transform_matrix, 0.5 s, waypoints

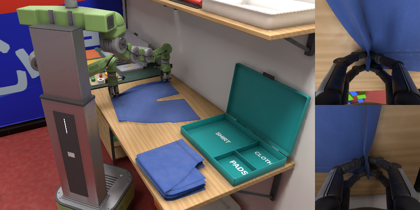R 674 -276 13, 0 0 -100, 73 68 0, 1, tips 19 -10 142, 18 7 141, -18 8 142, -18 -7 142. L 321 -23 14, 0 -1 -100, -73 -68 1, 3, tips 18 11 143, 18 -8 142, -18 -9 143, -18 9 142. Base. Camera -1218 -955 920, 81 32 -48, 36 -93 -1
right matrix: -0.681 0.732 -0.004 0.674 0.732 0.681 0.000 -0.276 0.003 -0.003 -1.000 0.013; gripper: 0.001; thumb: 0.019 -0.010 0.142; index: 0.018 0.007 0.141; middle: -0.018 0.008 0.142; ring: -0.018 -0.007 0.142
left matrix: 0.682 -0.731 -0.004 0.321 -0.731 -0.682 -0.007 -0.023 0.003 0.008 -1.000 0.014; gripper: 0.003; thumb: 0.018 0.011 0.143; index: 0.018 -0.008 0.142; middle: -0.018 -0.009 0.143; ring: -0.018 0.009 0.142
base: 0.000 0.000 0.000

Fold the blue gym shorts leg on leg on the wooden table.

right matrix: -0.682 0.732 -0.003 0.669 0.732 0.682 0.000 -0.280 0.002 -0.003 -1.000 0.012; gripper: 0.000; thumb: 0.019 0.016 0.128; index: 0.018 -0.028 0.118; middle: -0.018 -0.028 0.117; ring: -0.018 0.028 0.118
left matrix: 0.682 -0.731 -0.004 0.316 -0.731 -0.682 -0.007 -0.027 0.002 0.008 -1.000 0.013; gripper: 0.000; thumb: 0.018 -0.015 0.127; index: 0.018 0.027 0.118; middle: -0.018 0.028 0.118; ring: -0.018 -0.028 0.117
